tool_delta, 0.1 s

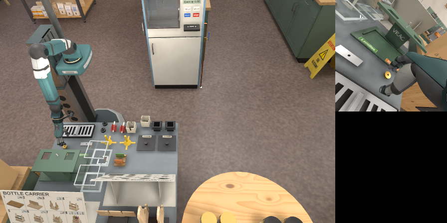R -762 1249 831, 2 100 0, -7 0 -100, 57, tips 15 10 124, 24 81 126, 6 84 125. Base. Camera 2067, -4 76 64, 100 5 0

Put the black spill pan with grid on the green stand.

R488530513500499501489t500504500i500495500m500495500 B500500500
